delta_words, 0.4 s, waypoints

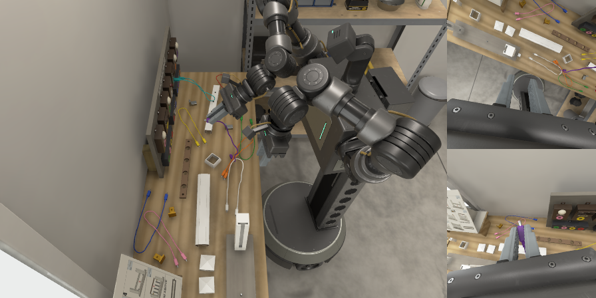R -42 826 724, -76 61 -24, -30 0 96, 12. L 109 767 525, -20 98 -4, -16 0 99, 26. Base. Camera 2101, 0 81 59, 100 0 0

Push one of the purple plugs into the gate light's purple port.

R left 3 up 132 near 10 tipnear 1 ccw 7 tipleft 1 close 12 L right 0 B500500500
